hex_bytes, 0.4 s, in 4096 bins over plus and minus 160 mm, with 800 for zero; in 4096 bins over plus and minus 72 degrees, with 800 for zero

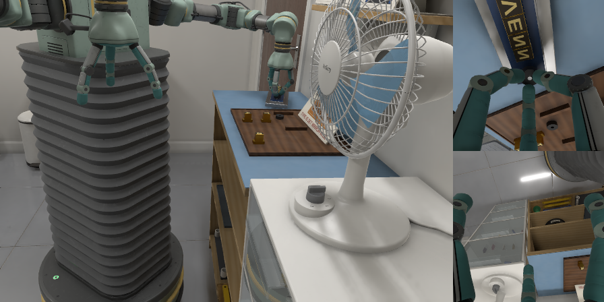R -210 192 705, 0 100 0, 56 0 83, 142, tips 0 -82 147, 71 41 147, -71 41 147. L 210 335 1312, 0 100 0, 99 0 12, 13, tips 0 15 144, 13 -7 145, -13 -7 145. Base. Camera 391, 2 41 91, 100 -5 0

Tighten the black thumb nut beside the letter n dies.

8008008008008008000008008008008008008008008008008017F780480A803D48FFF800800800800800800800800800800800800
